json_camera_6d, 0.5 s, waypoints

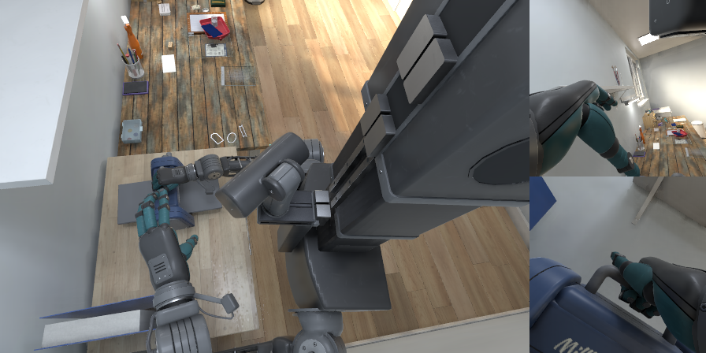R -393 53 985, -78 48 40, -54 -20 -82, 0, tips 62 99 78, 22 37 67, 5 36 61, -12 34 59. L -172 83 551, -9 -41 91, 44 80 40, 96, tips 15 12 123, 21 -106 124, 4 -106 125, -13 -107 122. Base. Camera 1935, 8 -45 -89
{"right": {"position": [-0.393, 0.053, 0.985], "rotation": [0.316, 0.854, -0.414, -0.543, -0.195, -0.816], "gripper": 0.000, "thumb": [0.062, 0.099, 0.078], "index": [0.022, 0.037, 0.067], "middle": [0.005, 0.036, 0.061], "ring": [-0.012, 0.034, 0.059]}, "left": {"position": [-0.172, 0.083, 0.551], "rotation": [0.893, -0.436, -0.113, 0.442, 0.800, 0.405], "gripper": 0.096, "thumb": [0.015, 0.012, 0.123], "index": [0.021, -0.106, 0.124], "middle": [0.004, -0.106, 0.125], "ring": [-0.013, -0.107, 0.122]}, "base": [0.000, 0.000, 0.000]}

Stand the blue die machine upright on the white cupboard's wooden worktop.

{"right": {"position": [-0.384, 0.051, 0.994], "rotation": [0.313, 0.857, -0.409, -0.563, -0.180, -0.807], "gripper": 0.000, "thumb": [0.065, 0.095, 0.081], "index": [0.023, 0.080, 0.104], "middle": [0.005, 0.084, 0.111], "ring": [-0.013, 0.078, 0.106]}, "left": {"position": [-0.173, 0.083, 0.550], "rotation": [0.890, -0.440, -0.121, 0.449, 0.797, 0.404], "gripper": 0.096, "thumb": [0.015, 0.012, 0.123], "index": [0.021, -0.106, 0.124], "middle": [0.004, -0.106, 0.125], "ring": [-0.013, -0.107, 0.122]}, "base": [0.000, 0.000, 0.000]}
